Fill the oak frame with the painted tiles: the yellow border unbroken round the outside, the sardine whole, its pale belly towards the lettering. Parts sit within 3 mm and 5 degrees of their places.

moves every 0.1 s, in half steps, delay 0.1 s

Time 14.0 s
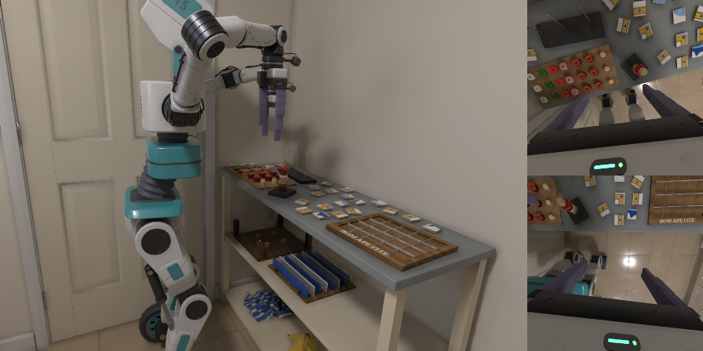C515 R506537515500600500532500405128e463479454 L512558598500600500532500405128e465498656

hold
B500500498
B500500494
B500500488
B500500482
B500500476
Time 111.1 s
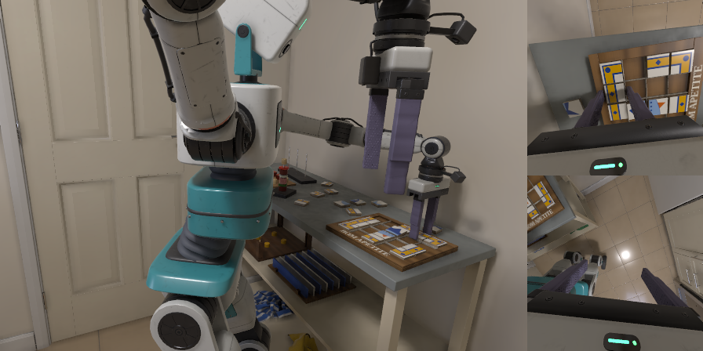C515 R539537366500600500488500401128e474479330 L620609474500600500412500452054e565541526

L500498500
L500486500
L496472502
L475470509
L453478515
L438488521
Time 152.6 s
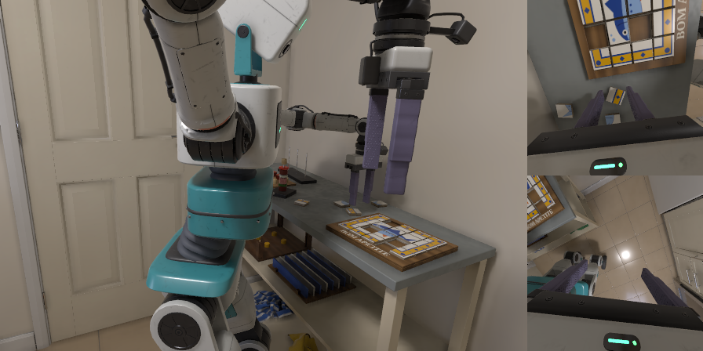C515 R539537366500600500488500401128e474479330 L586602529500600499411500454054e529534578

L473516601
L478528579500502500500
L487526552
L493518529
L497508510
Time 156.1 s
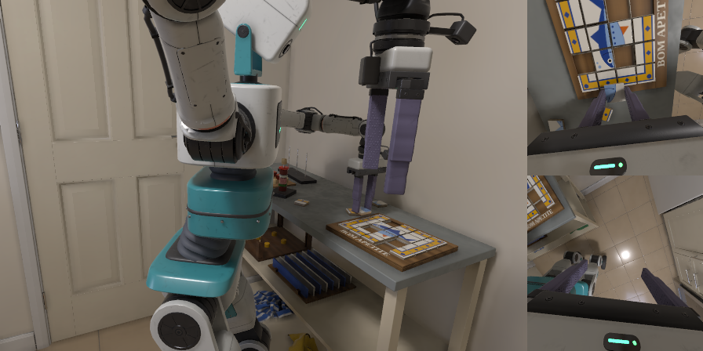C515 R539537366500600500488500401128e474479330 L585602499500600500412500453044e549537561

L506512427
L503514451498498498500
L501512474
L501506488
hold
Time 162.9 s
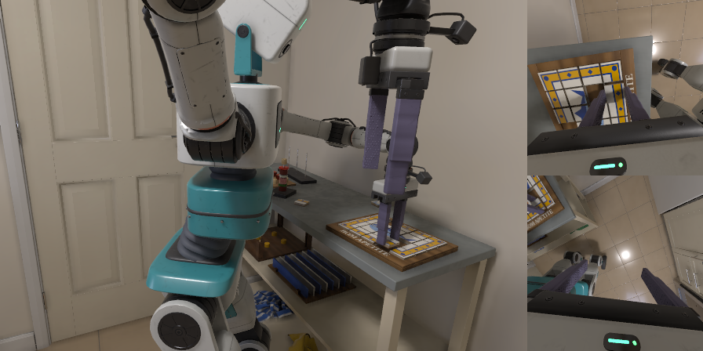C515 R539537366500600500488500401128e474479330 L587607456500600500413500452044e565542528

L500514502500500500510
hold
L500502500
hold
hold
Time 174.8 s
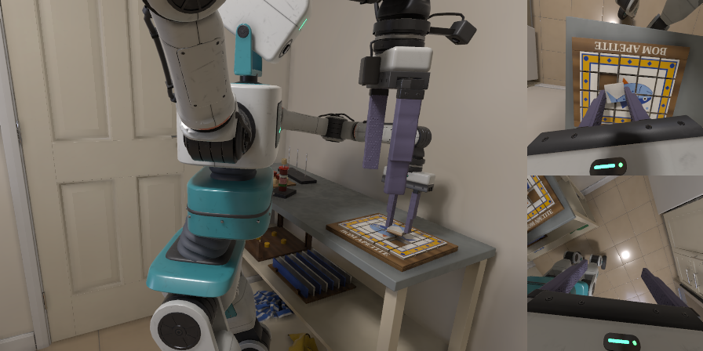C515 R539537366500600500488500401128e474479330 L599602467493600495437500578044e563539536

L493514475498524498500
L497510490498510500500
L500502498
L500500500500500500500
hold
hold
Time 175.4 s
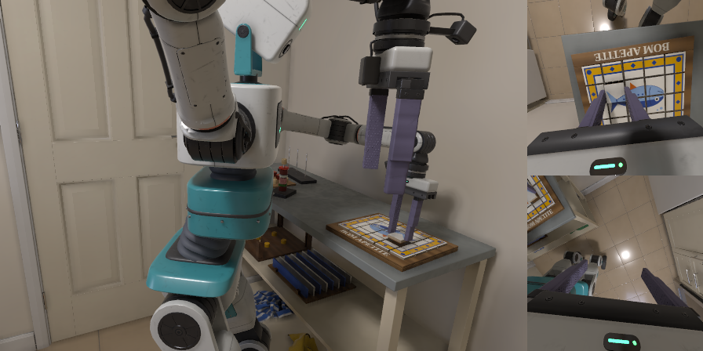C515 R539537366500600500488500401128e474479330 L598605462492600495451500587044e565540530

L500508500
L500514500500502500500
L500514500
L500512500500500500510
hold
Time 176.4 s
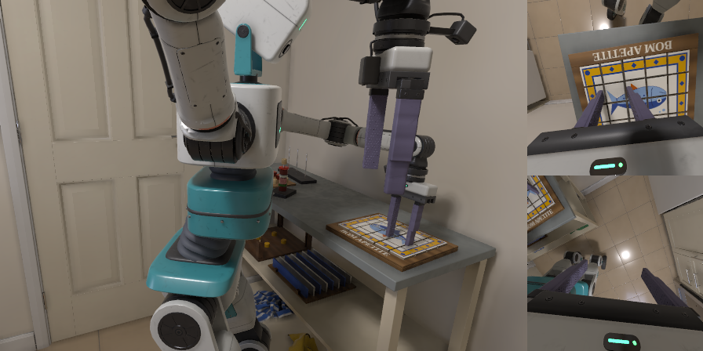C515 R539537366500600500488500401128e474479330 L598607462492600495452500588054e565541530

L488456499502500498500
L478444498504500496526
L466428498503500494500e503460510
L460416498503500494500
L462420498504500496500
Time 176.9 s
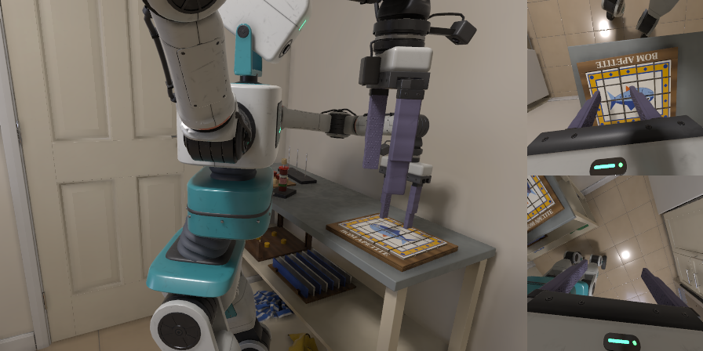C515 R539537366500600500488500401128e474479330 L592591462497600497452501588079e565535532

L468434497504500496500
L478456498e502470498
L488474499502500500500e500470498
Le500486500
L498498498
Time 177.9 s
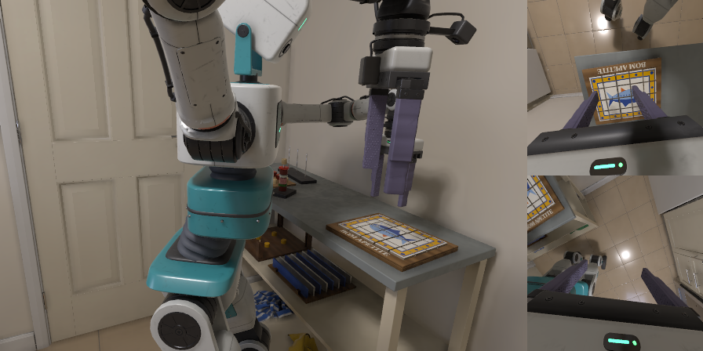C515 R539537366500600500488500401128e474479330 L585578461500600500452500588080e565525532

hold
hold
hold
hold
hold
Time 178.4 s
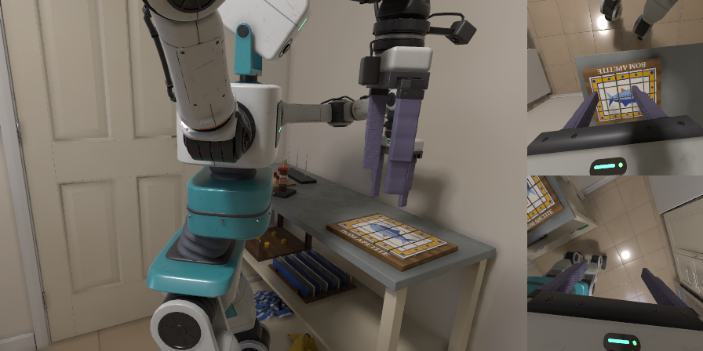C515 R539537366500600500488500401128e474479330 L585578461500600500452500588080e565525532

done
